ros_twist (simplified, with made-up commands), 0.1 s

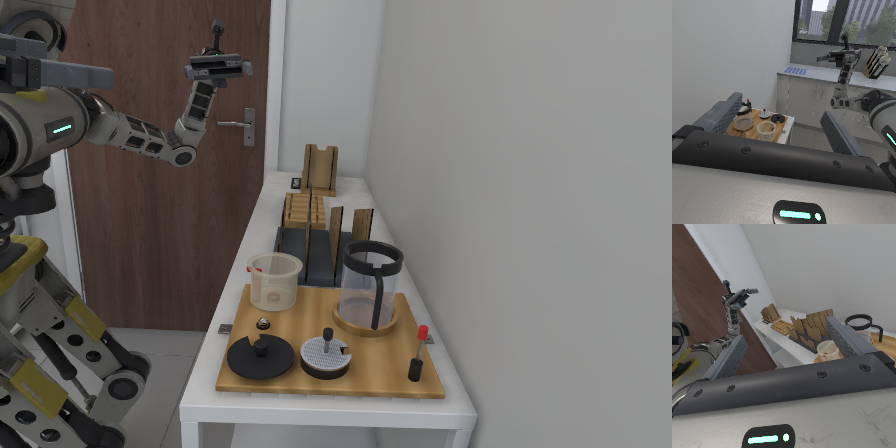R 251 -320 387, 63 77 -7, 76 -63 -15, 110. L 380 113 380, 17 -98 -7, -97 -15 -16, 110. Base. Camera 452 -846 411, 20 92 -35, 98 -18 10

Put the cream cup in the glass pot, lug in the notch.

right_twist: {linear: {x: 0.000, y: 0.000, z: 0.000}, angular: {x: 0.00, y: 0.00, z: 0.00}}
right_gripper: {position: 0.110}
left_twist: {linear: {x: 0.000, y: 0.000, z: 0.000}, angular: {x: 0.00, y: 0.00, z: 0.00}}
left_gripper: {position: 0.110}
cmd_vel: {linear: {x: 0.203, y: -0.006}, angular: {z: -0.32}}
